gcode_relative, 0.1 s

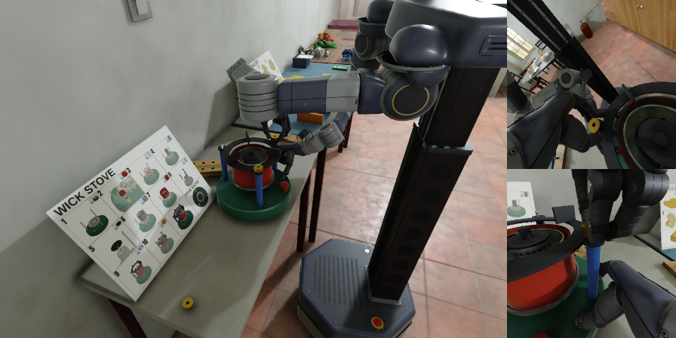R 378 -11 71, 44 42 -80, 75 -66 6, 76, tips 16 1 125, 23 92 126, 6 93 125, -10 41 66, -21 39 59. L 378 -19 211, 0 0 -100, 100 -4 0, 25, tips 15 -25 125, 23 -65 126, 6 -65 125, -10 -42 57, -22 -41 52. Base. Camera 265 828 700, 18 -78 -59, -98 -20 -4

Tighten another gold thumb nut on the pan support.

T1 G91 G1 X-0.1 Y-0.4 Z0.0 A0.0 B0.0 C0.0 S74.6
T2 G91 G1 X0.0 Y0.0 Z0.0 A0.0 B0.1 C9.2 S31.4
T2 M100 (index) 0.1 -1.8 -0.1
T2 M100 (middle) 0.0 -1.4 -0.1
T2 M100 (ring) 0.1 0.1 1.2
T2 M100 (little) -0.2 0.0 1.0
